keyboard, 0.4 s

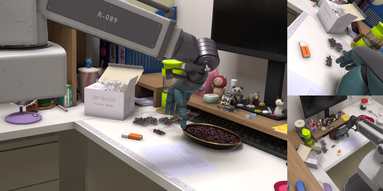R 104 353 1141, -4 100 1, -30 -2 95, 93, tips 15 -10 122, 21 103 119, 4 105 123, -13 105 119, -28 102 98. Camera 1189, 1 25 97, 100 -4 0

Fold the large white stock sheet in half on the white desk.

> d2 f23 s67 q3
